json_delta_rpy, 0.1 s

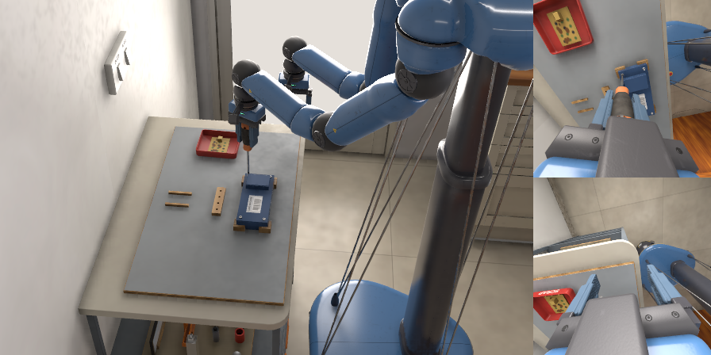R 312 -453 102, 0 0 -100, -100 8 0, 86. L 448 -186 188, 0 0 -100, -85 53 0, 33. Base. Camera 376 1392 1468, 1 -74 -67, -100 -1 0

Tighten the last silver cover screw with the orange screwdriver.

{"left": {"position": {"x": 0.4, "y": -0.5, "z": -0.1}, "rotation": {"roll": 0.0, "pitch": -0.1, "yaw": -11.9}, "grip": 0.00}}
